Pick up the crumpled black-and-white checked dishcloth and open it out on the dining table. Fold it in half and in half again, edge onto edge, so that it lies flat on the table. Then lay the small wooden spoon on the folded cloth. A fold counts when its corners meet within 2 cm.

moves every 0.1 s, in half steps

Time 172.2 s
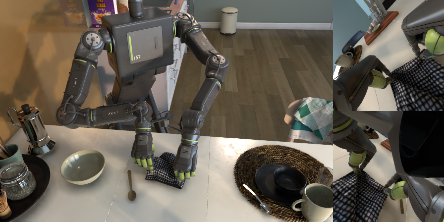C535 R479691430512598483490484402000t515538624i517552626m506545562r490543556l478542551e398655470 L506694421500600500530500595000t515462624i516447626m506455565r490457557l478459551e546628510

L500492500t500511500i498484501m500501509r500503509l501502508
L498494493497498500500t500512500i498486499m500500505l501502507
L494496482493496502500t500512501i499487499
L491498474493496502500t500505500i500497499m500500502r500500502
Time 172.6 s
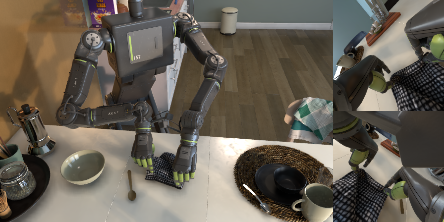C535 R479691430512598482490484402000t515538624i517552626m506545562r490543556l478542551e398655470 L506693417499600498528503596015t515474624i515432625m506456571r490460565l479461559e544628509

L490496468493494502500t500501500l500500501
L495484475490494502500t500499500
L508458494490496502500m500500502
L523440522490500502500t500499500
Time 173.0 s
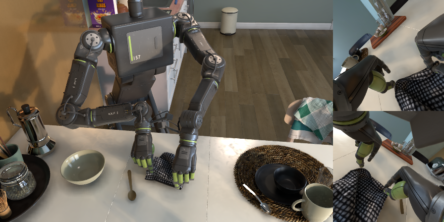C535 R478691429512598483490484402000t515538624i517552626m506545562r490543556l478542551e398655470 L506688413498600491525509596014t515473624i515433625m506456574r490460566l479461560e542627508

L534448559493506502500
L537468590496512502500
L535480605497514503500
L532486608499516502500
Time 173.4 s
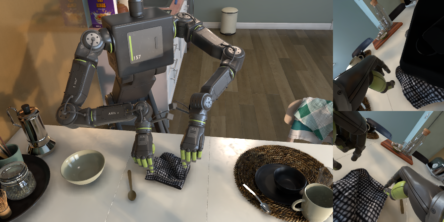C535 R479691430512598482490484402000t515538624i517552626m506545562r490543556l478542551e398655470 L513681432496599488533513594014t515473624i515433625m507456574r490460566l479461560e564623520

L529492605499516502500
L527492593499512502500
L520494569500510500500
L511496543
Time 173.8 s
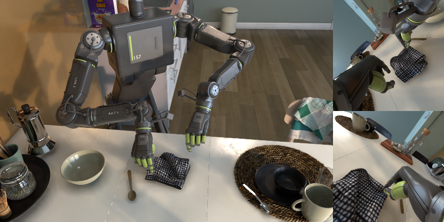C535 R479691430512598482490484402000t515538624i517552626m506545562r490543556l478542551e398655470 L518680449495599487541514590014t515473624i515433625m507456574r490460566l479461560e577622534

L503500521502504501500
hold
hold
hold
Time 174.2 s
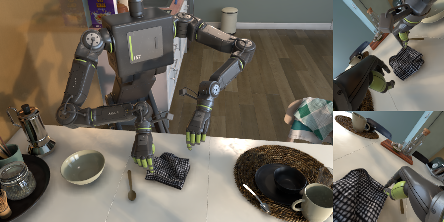C535 R479691430512598483490484402000t515538624i517552626m506545562r490543556l478542551e398655470 L518680450494599487541514590014t515473624i515433625m507456574r490460566l479461560e578622536

R500498500510500501500e502490491
R500500497518498500500
R498502493520496501500
R499504494523496501500
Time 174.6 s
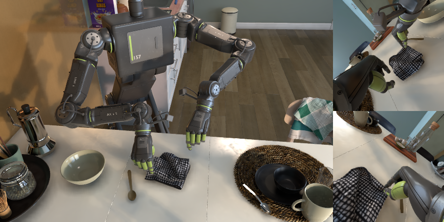C535 R478692429512599495492496400000t515538624i517552626m506545562r490543556l478542551e399653468 L518680450494599487541514590014t515473624i515433625m507456574r490460566l479461560e578622536

R498504493527496502500
R498504493533496501500
R498504493536494501500
R499504492537494500500
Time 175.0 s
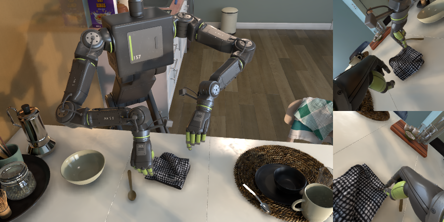C535 R478693428511597520495520402000t515538624i517552626m506545562r490543556l478542551e400651466 L518680450494599487541514590014t515473624i515433625m507456574r490460566l479461560e578622536

R499508492534494500500
R498506493531496500500
R498504496527496502500
R498504496523496501500t506538480
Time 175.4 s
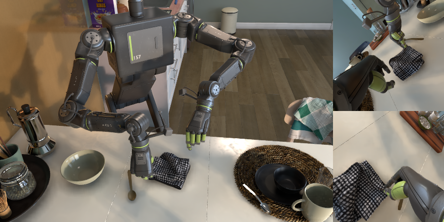C535 R478695427509590542498542409000t514538624i517551626m506545562r490543556l478542551e404649464 L518680450494599487541514590014t515473624i515433625m507456574r490460566l479461560e578622536

R498504496520496501500
R500504497518498500500
R501500498511498499500
hold
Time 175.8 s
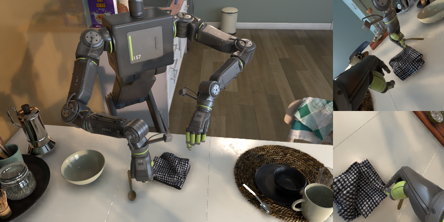C535 R478695427509585551500552414000t514538624i517551626m506545562r490543556l478542551e407648463 L518680450494599487541514590014t515473624i515433625m507456574r490460566l479461560e578622536

hold
Rt506537480
R499498502t504528487i505474486m500499503r500499502l500499501
R499496502t502508496i501496497m500498507r500499504l501499503
Rt501494500i499511500m500500508r500497508l501497506
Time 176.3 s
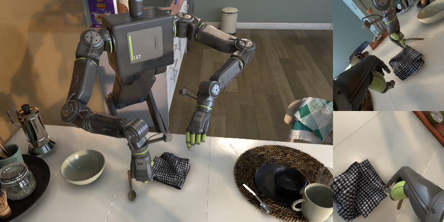C535 R478695427509585551500551414000t514537624i517553626m506544567r490542558l478541553e407648463 L518680450494599487541514590014t515473624i515433625m507456574r490460566l479461560e578622536

Rt501491500i498513499m500499509r500499505l501498507
Rt502490500i498513499
Rt500494500i498507500r500500502
Rt500499500i500502500m500500501r500500502l500500502
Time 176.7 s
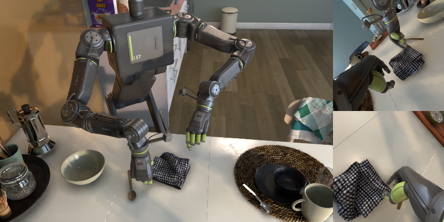C535 R478695427509585551500551414012t515528624i515566625m506543574r490541563l479539559e407648463 L518680450494599487541514590014t515473624i515433625m507456574r490460566l479461560e578622536

Ri500499501
R498498499497500500500r500500502
R497496495493500502500
R493496489486502501500i500499500
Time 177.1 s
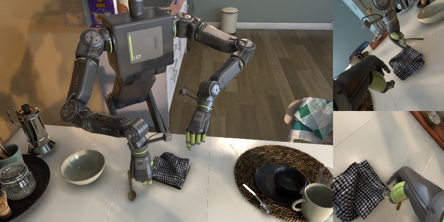C535 R477695425508587548499548412010t515529624i515565626m506543574r490541566l478539560e407648463 L518680450494599487541514590014t515473624i515433625m507456574r490460566l479461560e578622536

R490494484479502501500r500499501
R488494480473502501500
R488490480469500503500
R489478485468498504500e477490499
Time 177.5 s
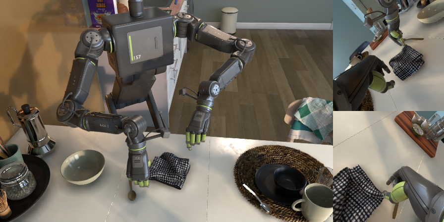C535 R475694420507595529498530404010t515529624i515565626m506543574r490540566l478539560e403648464 L518680450494599487541514590014t515473624i515433625m507456574r490460566l479461560e578622536

R491464492464494506500
R490456497465492507500
R492456501468492507500 L500498503
R494464501475494505500
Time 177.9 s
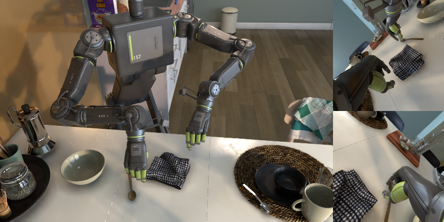C535 R473686418502600505503505400010t515529624i515565626m506543574r490540566l478539560e398646463 L518680450494599487541514590014t515473624i515433625m507456574r490460566l479461560e578622536

R496476502483496504500
hold
R499494502497500500500
hold
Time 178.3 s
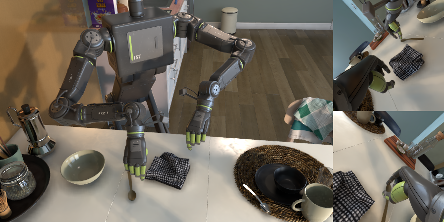C535 R472684418500600500504500400010t515529624i515565626m506543574r490540566l478539560e397645463 L518680450494599487541514590014t515473624i515433625m507456574r490460566l479461560e578622536

hold
R505498507494502498500t500495500i500505500 L496500483501496498500t500501500
R510498513487504494500 L489502460504492498500
R516500521478506492500i500504500 L481504432507486498500
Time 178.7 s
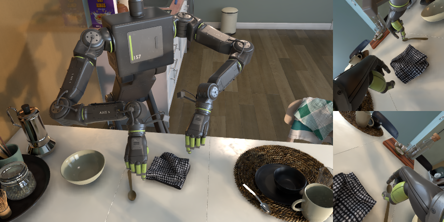C535 R474684419503600493502493400016t515525624i515569626m506543574r490540566l478539560e397646464 L517681444495599490538512592014t515474624i515433625m507456574r490460566l479461560e576622532

R521500525472508490500 L476504413507482498500
R524500528469510487500 L473506402508480496500
R527500530469510487500 L474506403507482495500
R551508532476508491500e546530510 L477508424505486497500
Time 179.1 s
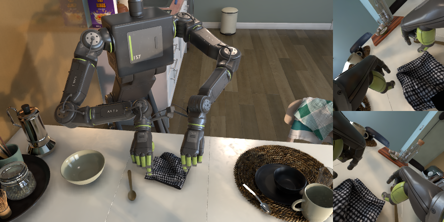C535 R480684424510595471494472404017t515524624i515569626m506543574r490540566l478539560e399652468 L512683424498600496526505597015t515474624i515433625m507456574r490460566l479461560e559622516

R574516533484506494500e573528506 L484512450504490498500
R575524526491504498500e573524509 L494512476500494500500
R558530515e556518511 L499508494
R535532505 L502504501
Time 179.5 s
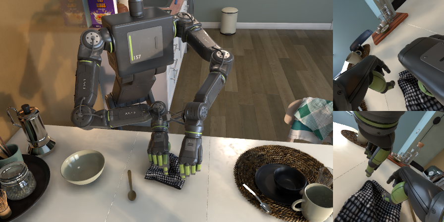C535 R494690428511593466491467406017t515524624i515569626m506543574r490540566l478539560e413657470 L510686419499600497522504597015t515474624i515433625m507456574r490460566l479461560e550623511

R514530499 L499502502
R501518490 L499500502
R494508482
R491502480 L500500503
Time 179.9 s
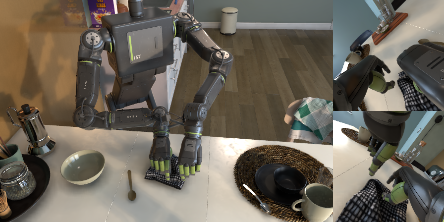C535 R494694425511593466491467406017t515524624i515569626m506543574r490540566l478539560e414659470 L510686419499600496522504597015t515474624i515433625m507456574r490460566l479461560e550624511

R490500481 L499500504
R486498488 L498500506
R480498496 L494500508
R476498504 L491502508
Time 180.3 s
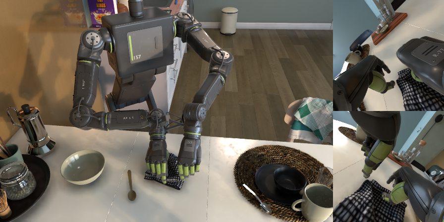C535 R490695423511593466491467406017t515524624i515569626m506543574r490540566l478539560e411658470 L509687419499600496522504597015t515474624i515433625m507456574r490460566l479461560e550624511

R475498508 L487502510
R478496508 L480502512
R482496506 L476504514
R485498506 L474506515
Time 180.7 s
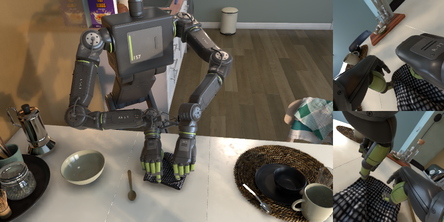C535 R486694424511593466491467406017t515524624i515569626m506543574r490540566l478539560e406658471 L505688421499600496522504597015t515474624i515433625m507456574r490460566l479461560e550625511

R485498506e485494496 L474508515
R491496505 L473510514
R492496504 L476512514
R492496504 L481516510
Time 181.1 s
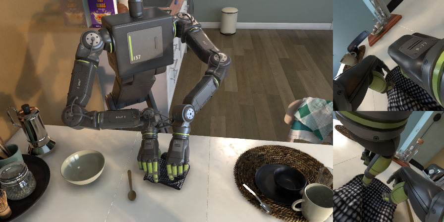C535 R483694424511593466491467406017t515524624i515569626m506543574r490540566l478539560e403657470 L499691424499600496522504597015t515474624i515433625m507456574r490460566l479461560e548626511

R495496503 L489520507
R497496503 L494518498
L495510488
R499496502 L496504483
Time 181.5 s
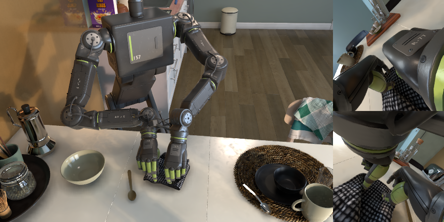C535 R483694424511593466491467406017t515524624i515569626m506543574r490540566l478539560e403657470 L498695422499600496522504597015t515474624i515433625m507456574r490460566l479461560e545628510

L496500483
R499498502 L498498490
L501496498
hold
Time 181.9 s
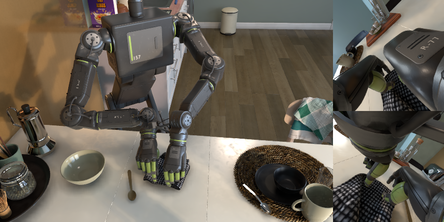C535 R482694424511593466491467406017t515524624i515569626m506543574r490540566l478539560e402657470 L497695420499600496522504597015t515474624i515433625m507456574r490460566l479461560e542628508

hold
hold
hold
R499478502 L500488500
R493456499500498500500 L500478500
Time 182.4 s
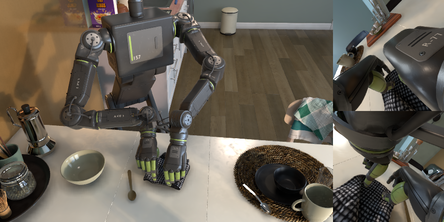C535 R482691424511593466491467406017t515524624i515569626m506543574r490540566l478539560e402656470 L497693420499600496522504597015t515474624i515433625m507456574r490460566l479461560e542628508

R479444488505488504500 L498472499
R467442477511480509500 L500472500
R460450470514474512500 L499474502
R459462468515470513500e443440481 L502480501
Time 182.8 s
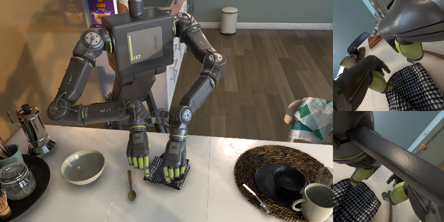C535 R475681419510596475508475404017t515524624i515569626m506543574r490540566l478539560e393648466 L497688419499600496522504597015t515474624i515433625m507456574r490460566l479461560e543625508

R459470468517468514500 L503484503
R459470468515468513500 L505486509500502500500
R454472467514468512500 L512486520497504500500
R453474466512468510500 L518484531496506502500
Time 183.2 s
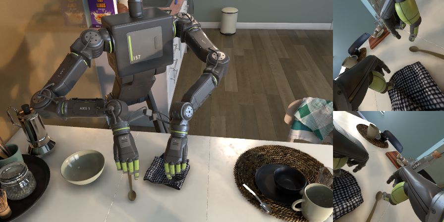C535 R465676412505599488532487406017t515524624i515569626m506543574r490540566l478539560e382636464 L499686421499600495524505597015t515474624i515433625m507456574r490460566l479461560e546624509

R451474465511466509500 L528484547492512504500
R450476463509464508500 L537486562489516504500
R448476459508464506500 L545488574489518504500e584508562
R450478461506464505500 L545486577491518505500
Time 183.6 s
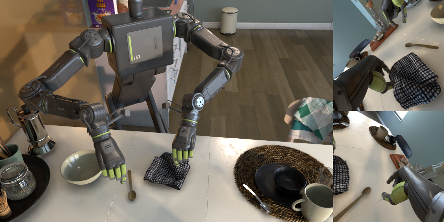C535 R454671403502600496556495417017t515524624i515569626m506543574r490540566l478539560e374628465 L507683434495599488535513593015t515474624i515433625m507456574r490460566l479461560e563624519

R450480463505466504500 L544488576491518505500
R453480466505468504500 L540490570491518505500
R465484473505476504500 L532492555492514504500
R477490484503484503500 L522494536496508502500
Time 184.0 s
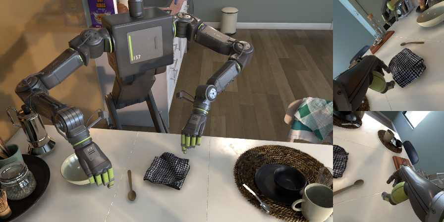C535 R445668396500600500572500430017t515524624i515569626m506543574r490540566l478539560e372624465 L514681447491598482544521587015t515474624i515433625m507456574r490460566l479461560e576624533

R490494494502490501500 L510496519499504502500
hold
R500498503
hold
hold
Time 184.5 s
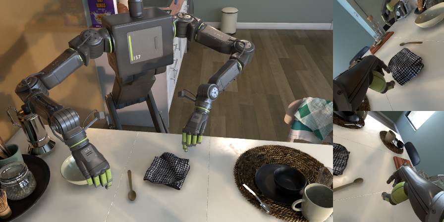C535 R444667395500600500574500432017t515524624i515569626m506543574r490540566l478539560e373624465 L515681448490598482545521587015t515474624i515433625m507456574r490460566l479461560e578623536

hold
hold
hold
R502496504
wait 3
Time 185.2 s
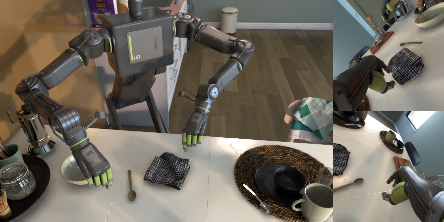C535 R444667395500600500574500432017t515524624i515569626m506543574r490540566l478539560e373624465 L515681448490598482545521587015t515474624i515433625m507456574r490460566l479461560e578623536

R511502515498500499500
R525508529497502497500
R541516547494502495500
R554520560492502494500
